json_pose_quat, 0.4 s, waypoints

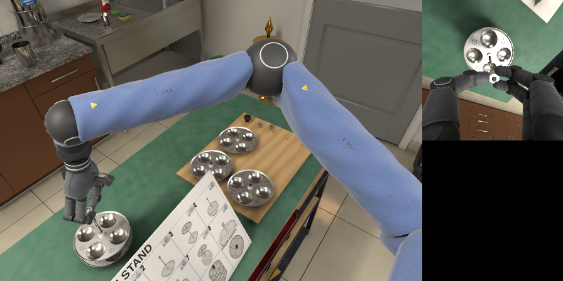R 782 269 192, 1 16 -99, -70 70 11, 6, tips 0 -16 159, 15 13 159, -15 12 160. Base. Camera 175 240 894, 62 -40 -68, -58 -81 -4
{"arm": {"position": [0.782, 0.269, 0.192], "rotation": [0.033, -0.377, 0.922, 0.075], "gripper": 0.006, "thumb": [0.000, -0.016, 0.159], "index": [0.015, 0.013, 0.159], "middle": [-0.015, 0.012, 0.160]}, "base": [0.000, 0.000, 0.000]}

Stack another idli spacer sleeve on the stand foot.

{"arm": {"position": [0.783, 0.268, 0.122], "rotation": [0.094, -0.379, 0.915, 0.102], "gripper": 0.000, "thumb": [0.000, -0.008, 0.155], "index": [0.015, 0.003, 0.154], "middle": [-0.015, 0.006, 0.157]}, "base": [0.000, 0.000, 0.001]}
